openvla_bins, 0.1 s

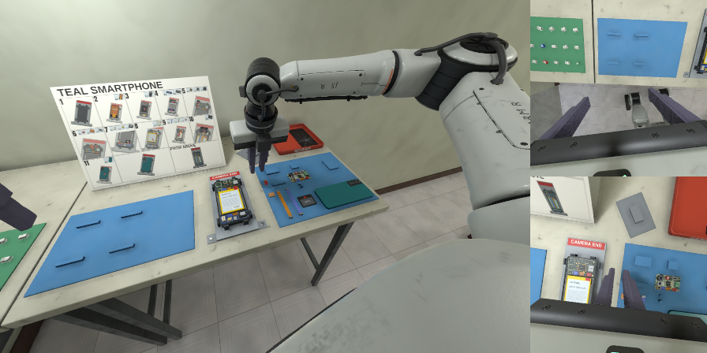R -25 -27 530, -8 54 84, 95 -20 23, 18. L -385 78 210, 0 74 67, 88 -32 35, 128. Head -28 42. Camera 407, 0 -74 -67

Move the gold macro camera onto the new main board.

148 126 130 148 124 133 36 128 128 128 128 128 128 255 128 128
